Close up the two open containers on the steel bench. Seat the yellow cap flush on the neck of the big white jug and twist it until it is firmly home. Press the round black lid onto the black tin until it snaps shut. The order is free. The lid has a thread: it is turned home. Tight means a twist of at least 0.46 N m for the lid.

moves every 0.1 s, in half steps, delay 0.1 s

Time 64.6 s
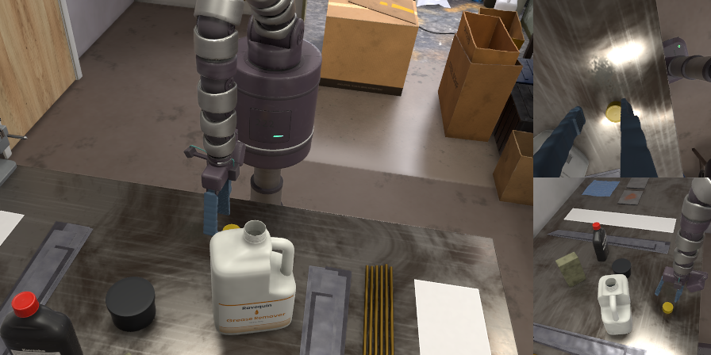C542 R481754500502600500528500596079e479616502

R503498504502498501500
hold
hold
R512508497500500500493
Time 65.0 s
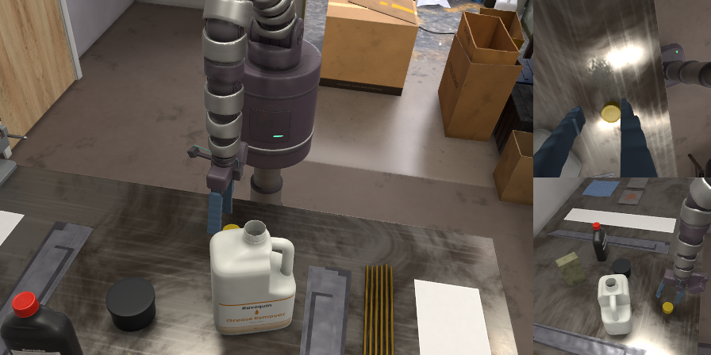C542 R482754501500600501526499597079e483616501

R523522493
R529532492
R527534491498500499500
R522532491
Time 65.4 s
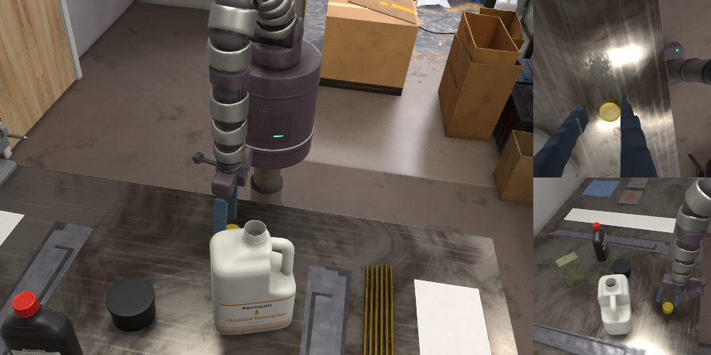C542 R485759499500600502526498597072e486621498

R513528495
R506518501
R504506502
hold
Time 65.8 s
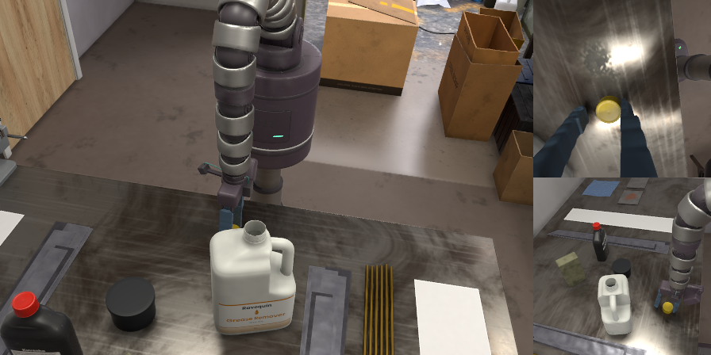C542 R488766498500600502526498597072e488627495

hold
R501496503500500500460
R501496503500500500460
R501498503500500500460
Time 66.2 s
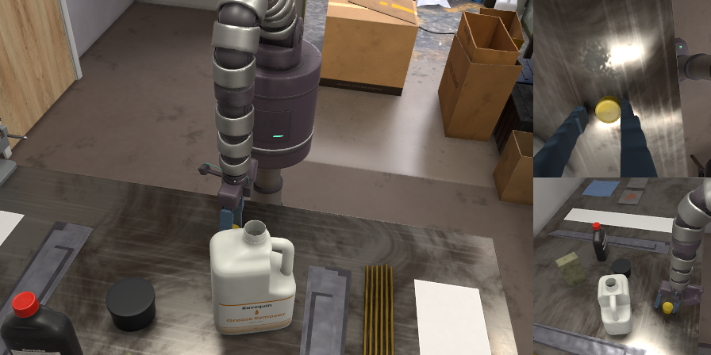C542 R489766498501600501526498597062e487627495

R499498502500500500460
R500498500500500500490
R502498501500500500490
R501498503500500500490
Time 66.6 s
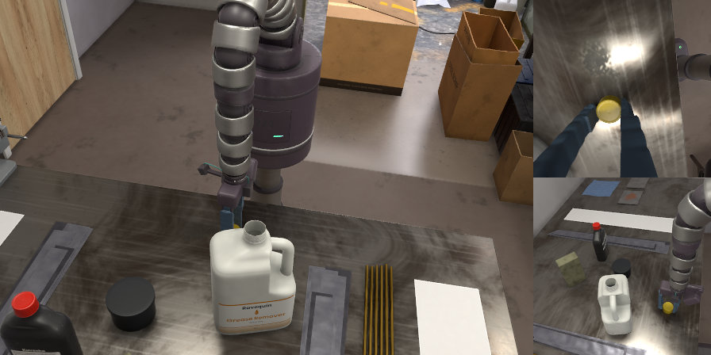C542 R488766497501600501526498597051e487627495

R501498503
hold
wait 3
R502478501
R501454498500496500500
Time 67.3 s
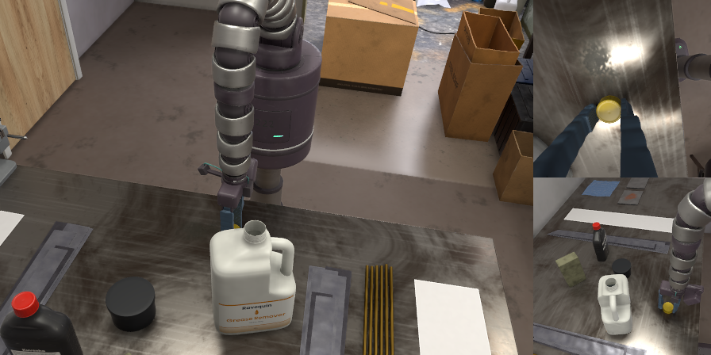C542 R489766498501600502526498597051e487627495

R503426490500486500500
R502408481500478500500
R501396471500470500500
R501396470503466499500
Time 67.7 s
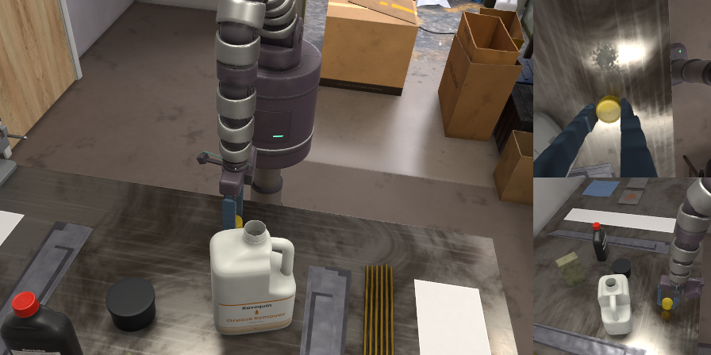C542 R489751495500600500517500599052e490613499

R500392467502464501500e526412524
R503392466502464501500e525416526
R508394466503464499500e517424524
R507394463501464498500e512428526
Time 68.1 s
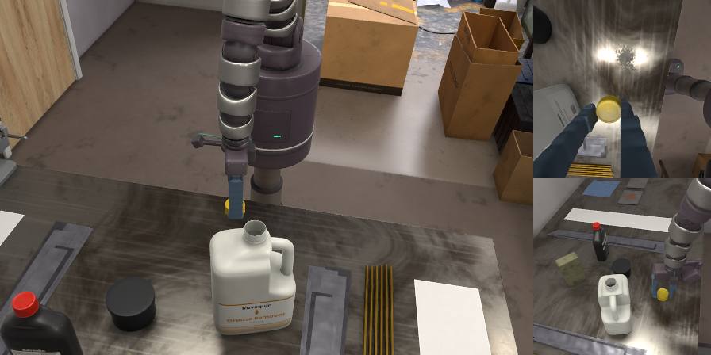C542 R489729488500600501491499600052e495594505

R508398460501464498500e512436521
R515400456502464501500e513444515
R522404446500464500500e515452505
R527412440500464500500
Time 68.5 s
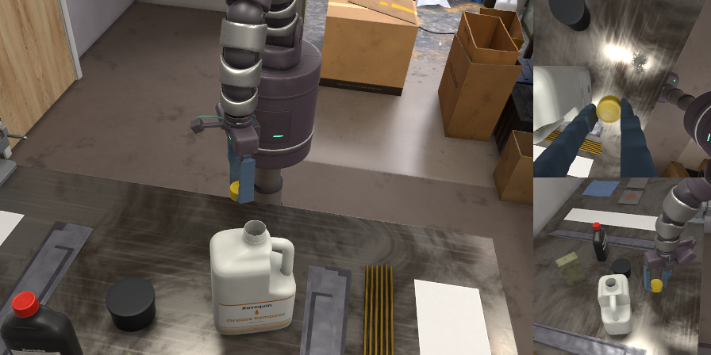C542 R491707479500600501465499594051e499579511

R525424425500464500500
R523440416500464500500
R516452408498464499500
R511460408498466499500
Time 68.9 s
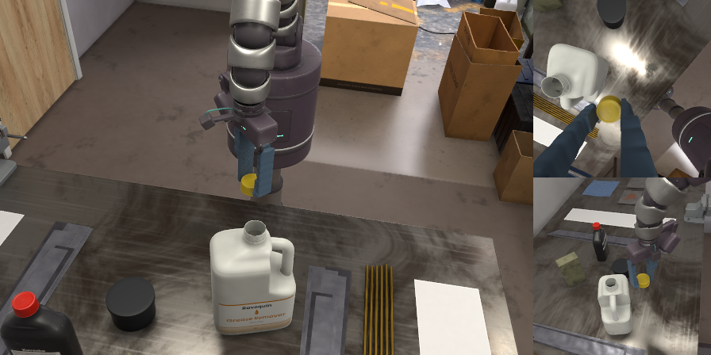C542 R497691464499600502441498581051e502574507

R505474425498472499500
R503482448498482499500
R501490474497490501500
R501494489
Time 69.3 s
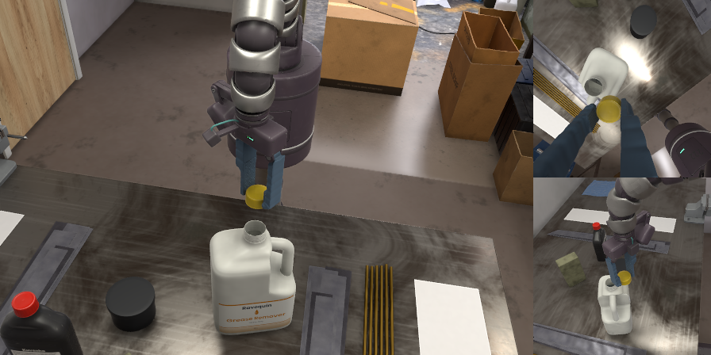C542 R498686447500600502426499568051e503577497

hold
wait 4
R499496502
hold
hold
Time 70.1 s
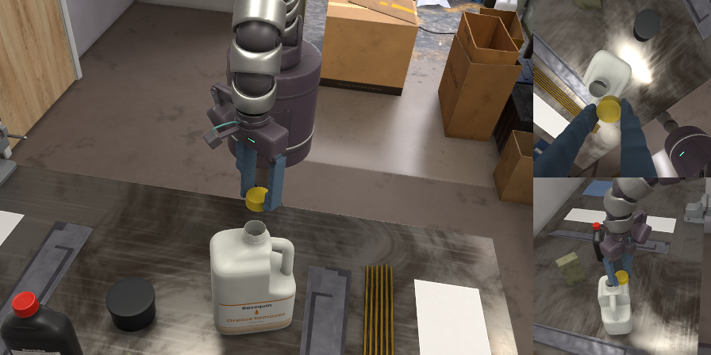C542 R498685446500600501425499567051e503578497

hold
R498502490
R496508476
R495516464
R496520458500498500500
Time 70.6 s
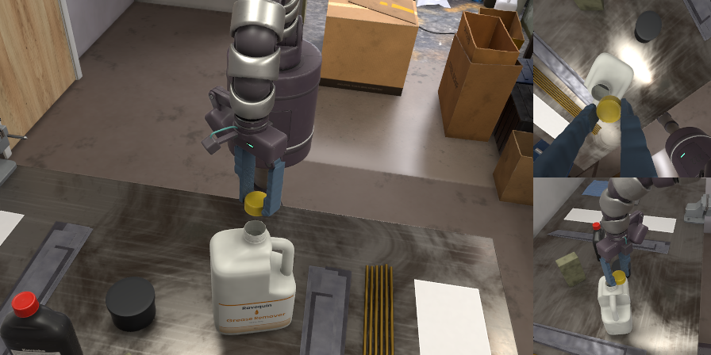C542 R497687442500600502425499566051e503580494

R497514461
R498512472498500499500
R500508487
R499508497
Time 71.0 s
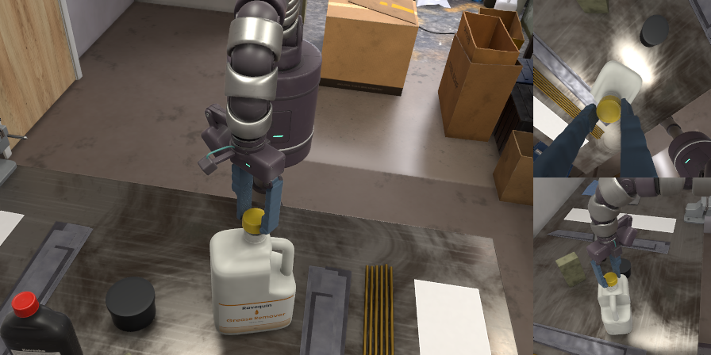C542 R496690434500600502425499566051e502588487

R501510503
R501512503
R501508503
hold
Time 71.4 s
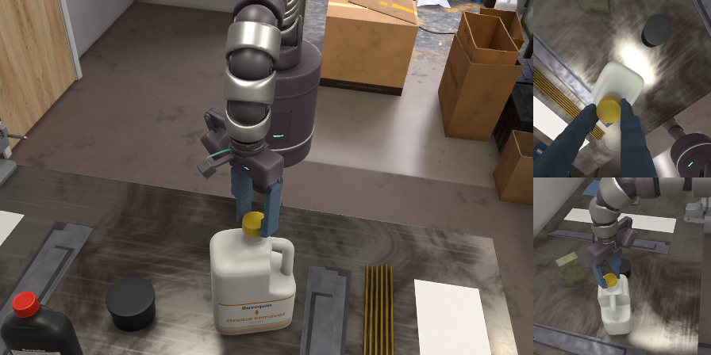C542 R496692434501600501425500566051e502589486

hold
R501504503
R502500501
R504500502
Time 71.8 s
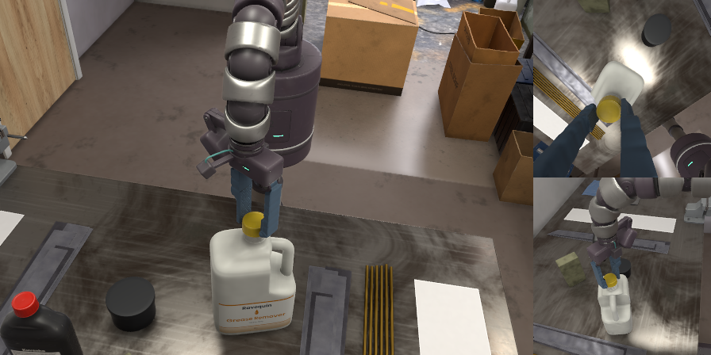C542 R496692434501600502425500566051e502589486

R505500504
R504500506
R501500507
R497498505
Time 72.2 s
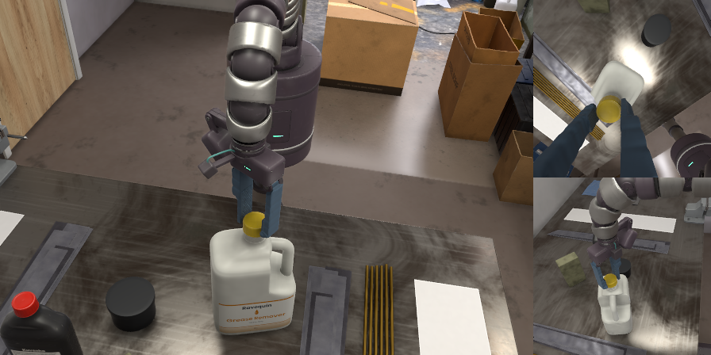C542 R497693434500600501425499566051e502589486

R496496505
R496496503
R498496499
R499496497
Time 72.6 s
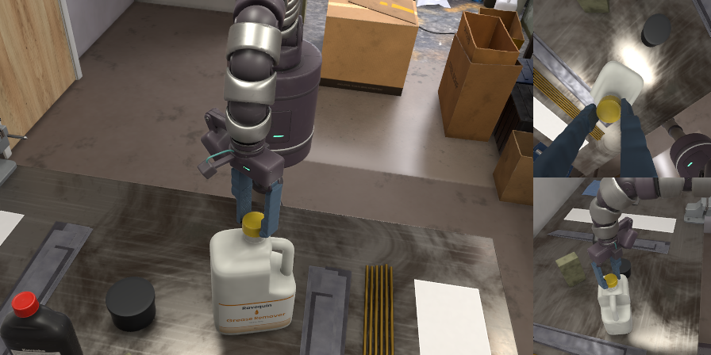C542 R496693434500600502425499566051e502589487

R501498498
R502502501
R500504504
hold
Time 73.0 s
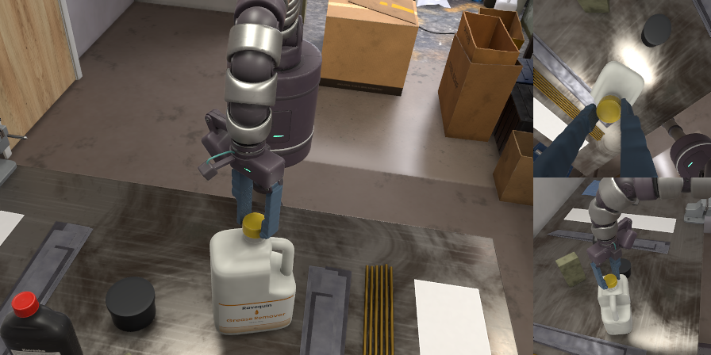C542 R497693434500600501425499566051e502589486

hold
hold
R501502503
R501508503
R501514503
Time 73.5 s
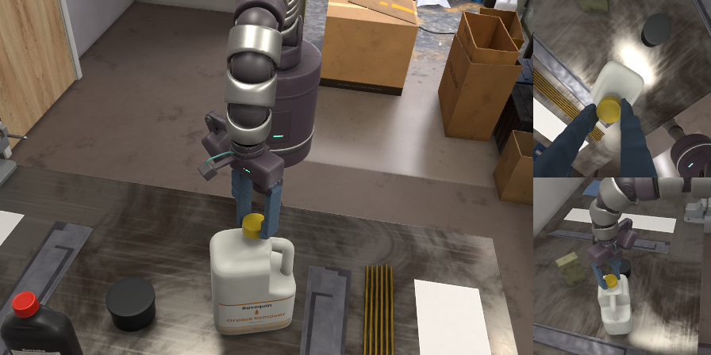C542 R496694434500600502425499566051e502589486

R501514503500504500500
R505508504500524500500
R508504506498548499500
R514504509496574498500
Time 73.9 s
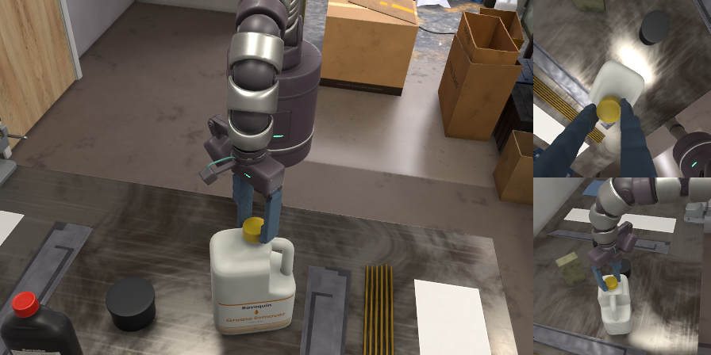C542 R497696434500600503430498571051e503591485

R518504509496590498500
R522504506496596498500
R523504502496598498500
R523504498496598498500
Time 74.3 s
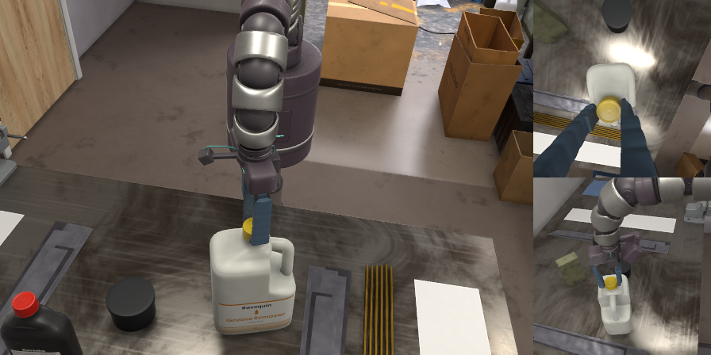C542 R500696436501600503484497599051e504590486

R521504494496596498500
R520504490496598500500
R518504486496600500500
R515504483496598500500
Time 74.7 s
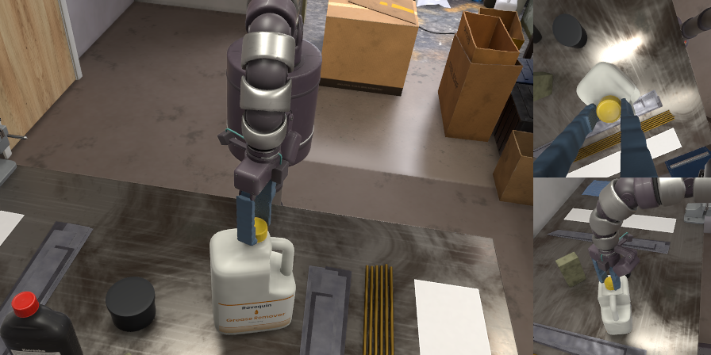C542 R505697435502600502554497584051e507590486

R511504481496596500500
R508504479497598501500
R504504478497598501500
R500504478497596501500
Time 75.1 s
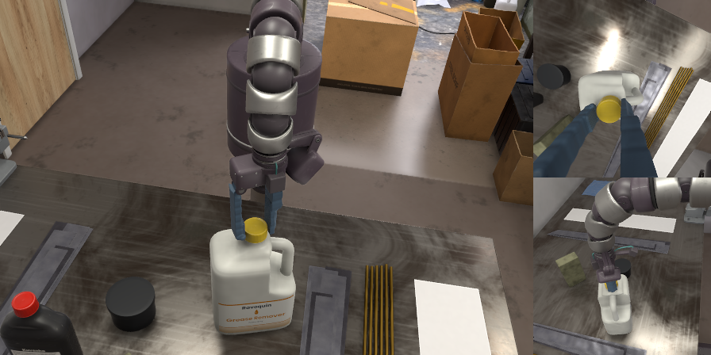C542 R508697431502600501597498526051e508592484

R497504479497594501500
R492504480497596501500
R489504481497598501500
R485504484499598502500
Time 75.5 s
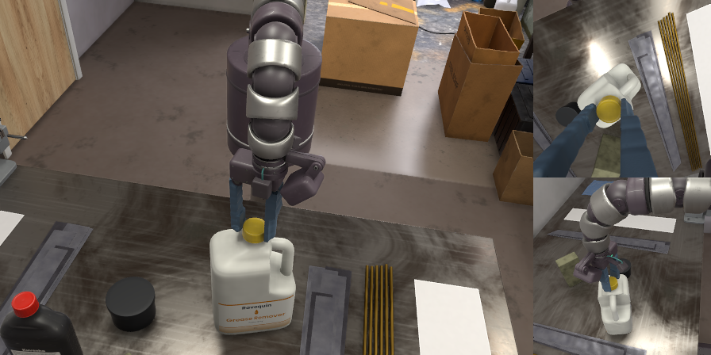C542 R507697427502600499590498456051e509595481

R482504487499598502500
R480504490499598502500
R478504494499598502500
R479506498499598502500
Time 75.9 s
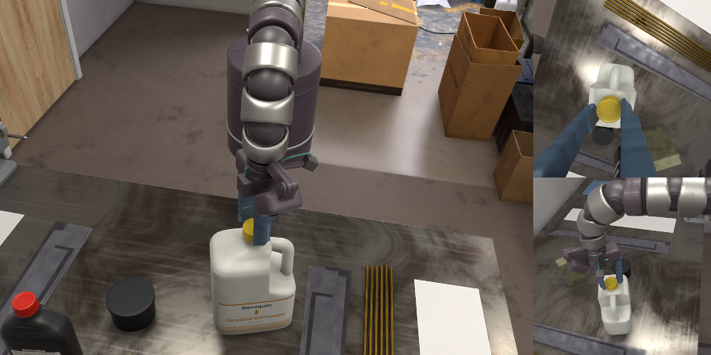C542 R503697423500600499528499404051e508598479

R477508502500598500500
R477510507500598500500
R480512510500594500500
R484514510500582500500
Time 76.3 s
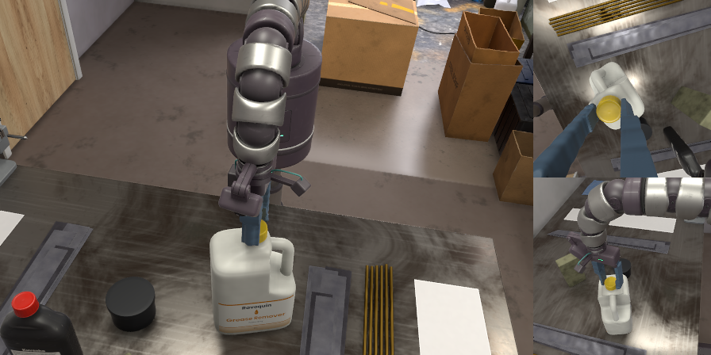C542 R499697424499600499465499406051e506599479

R488514510500564500500
R492514507500536500500
hold
R497512505500506500500
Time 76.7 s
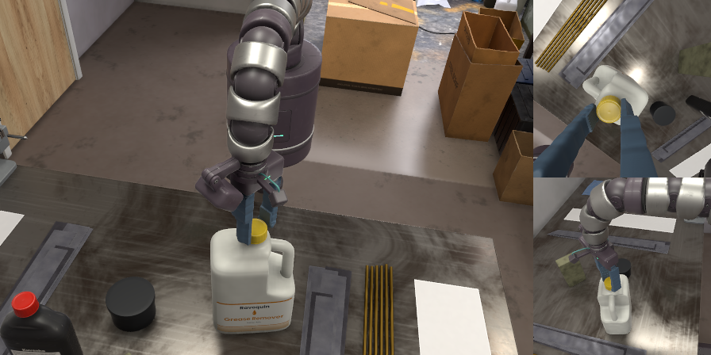C542 R496697425499600500428499431051e506599480

hold
hold
R500506504
R500500504500504500528
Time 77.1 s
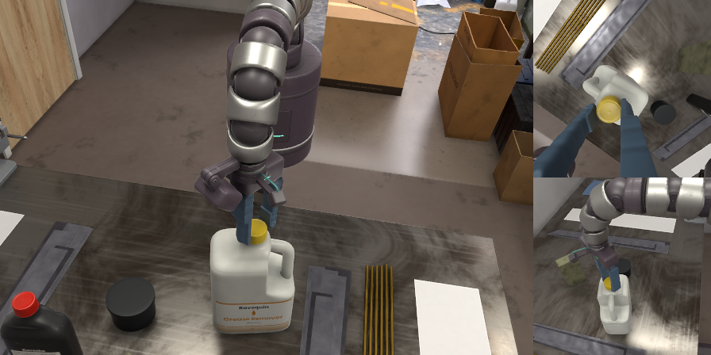C542 R496697425499600500427499431051e506599480

R500498504
hold
hold
R500494504
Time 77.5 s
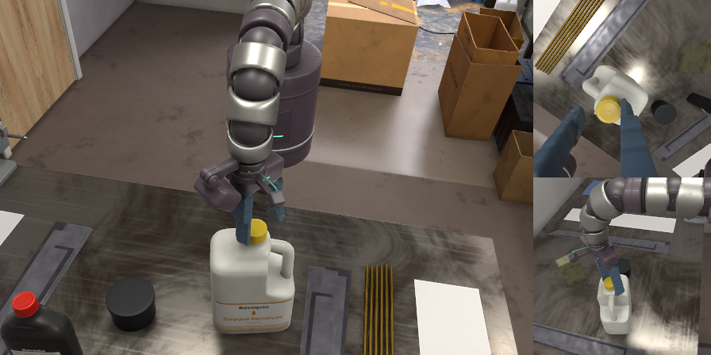C542 R496697425499600500426499432079e506599480

R497486501
R495472497
R498456499
R502444505
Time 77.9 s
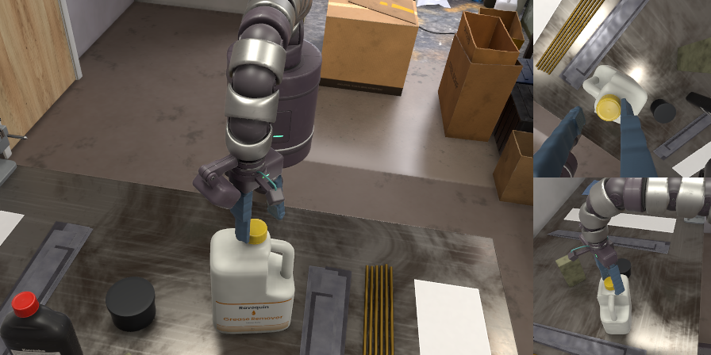C542 R496695425499600500426499433079e505598480

R504450533
R502464556
R500472555
R497482539
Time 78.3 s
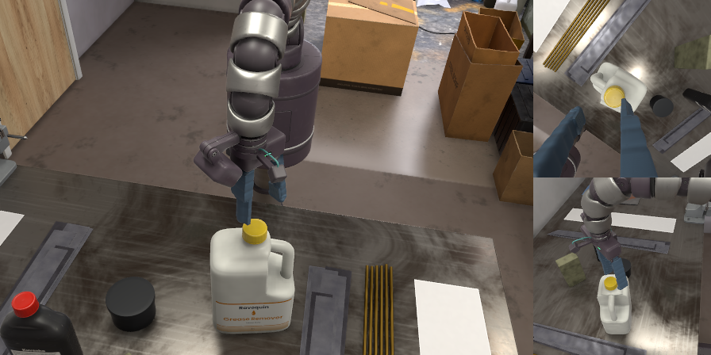C542 R496685430498600500426499433079e505588487

R499490520
hold
R501498503
hold
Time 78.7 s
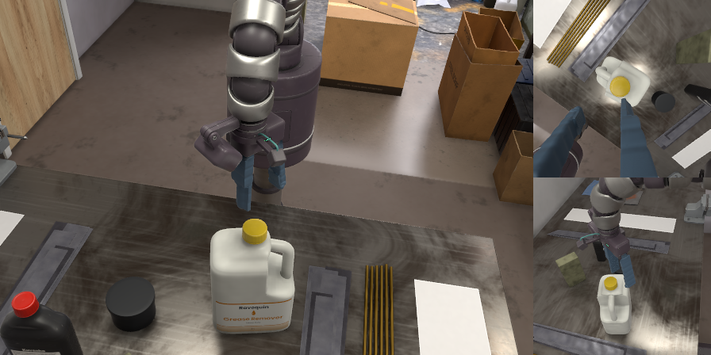C542 R496683435499600500426499433079e503583491

hold
hold
hold
hold
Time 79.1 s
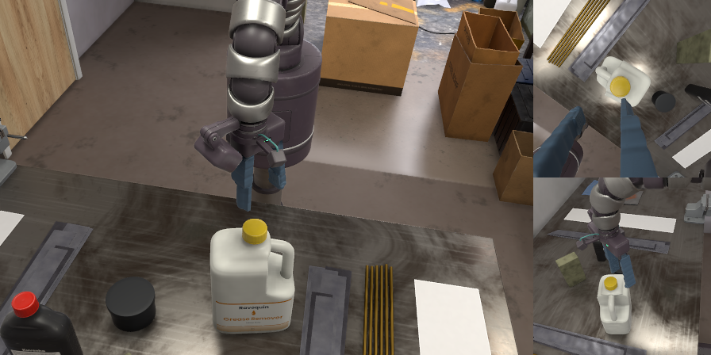C542 R496683435499600500426499433079e503584491

hold
hold
hold
hold
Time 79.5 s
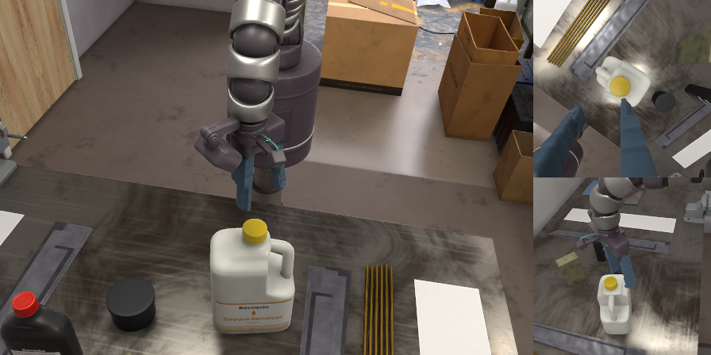C542 R496683435499600500426499433079e503584490

done
